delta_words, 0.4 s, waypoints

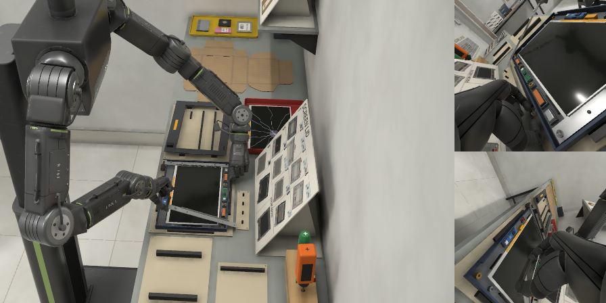R -155 1264 1287, 50 86 -2, 7 -2 100, 23, tips 13 15 105, 13 62 105, 5 38 53, -8 36 47, -18 36 42. L 48 1335 1488, 0 100 0, 4 0 100, 9, tips 15 -24 91, 14 -54 92, 6 -37 63, -8 -34 55, -18 -33 50. Base. Camera 1340, 1 64 77, 100 -2 0

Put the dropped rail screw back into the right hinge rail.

R right 0 close 15t502523494i503477493m500500500r500499500l500500500 L down 5 away 2 close 1t500499500i500500500m500500500r500500500l500500500 B500500500
